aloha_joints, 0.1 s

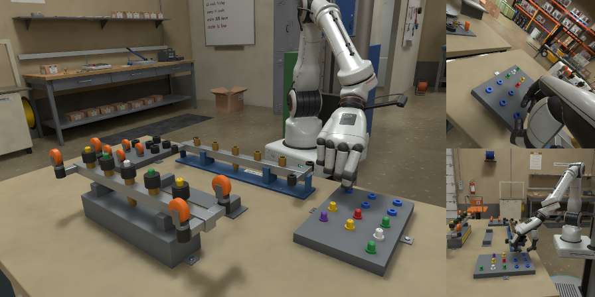R joints -57 4 122 -60 32 67, 420 433 39, 7 3 -100, 92 39 8, 15, tips 24 41 154, 24 93 156, 9 61 105, -14 57 94, -31 56 85. Torso joints 403. Base. Camera 1085 815 402, -56 -76 -33, -79 61 -5
[-0.996, 0.062, 2.127, -1.050, 0.563, 1.168, 0.11, 0.024, 0.041, 0.154, 0.024, 0.093, 0.156, 0.009, 0.061, 0.105, -0.014, 0.057, 0.094, -0.031, 0.056, 0.085, 0.403, 0.000, 0.000, 0.000]

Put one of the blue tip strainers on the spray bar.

[-0.995, 0.066, 2.124, -1.051, 0.562, 1.170, 0.11, 0.024, 0.040, 0.154, 0.024, 0.093, 0.156, 0.009, 0.061, 0.105, -0.014, 0.057, 0.094, -0.030, 0.056, 0.085, 0.403, 0.000, 0.000, 0.000]
